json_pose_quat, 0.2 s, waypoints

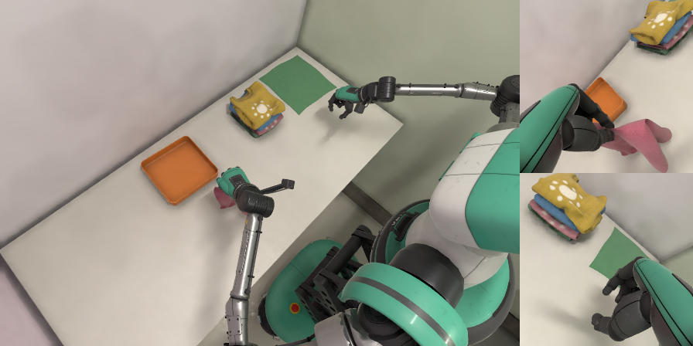R 469 -353 129, 0 0 -100, 100 0 0, 17, tips 15 24 124, 15 70 126, 6 43 74, -10 40 66, -21 39 60. L 485 144 171, 11 -4 -99, -94 31 -11, 0, tips 11 -42 125, 17 -54 126, 6 -45 63, -10 -43 56, -22 -42 51. Base. Camera 231 420 992, 26 -39 -88, -71 -69 10
{"right": {"position": [0.469, -0.353, 0.129], "rotation": [0.001, 0.707, 0.707, -0.002], "gripper": 0.017, "thumb": [0.015, 0.024, 0.124], "index": [0.015, 0.070, 0.126], "middle": [0.006, 0.043, 0.074], "ring": [-0.010, 0.040, 0.066], "little": [-0.021, 0.039, 0.060]}, "left": {"position": [0.485, 0.144, 0.171], "rotation": [0.032, -0.583, 0.810, -0.047], "gripper": 0.000, "thumb": [0.011, -0.042, 0.125], "index": [0.017, -0.054, 0.126], "middle": [0.006, -0.045, 0.063], "ring": [-0.010, -0.043, 0.056], "little": [-0.022, -0.042, 0.051]}, "base": [0.000, 0.000, 0.000]}

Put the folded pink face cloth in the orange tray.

{"left": {"position": [0.490, 0.157, 0.170], "rotation": [0.038, -0.629, 0.775, -0.047], "thumb": [0.019, -0.075, 0.108], "index": [0.023, -0.021, 0.109], "ring": [-0.011, -0.043, 0.056], "little": [-0.021, -0.041, 0.051]}}
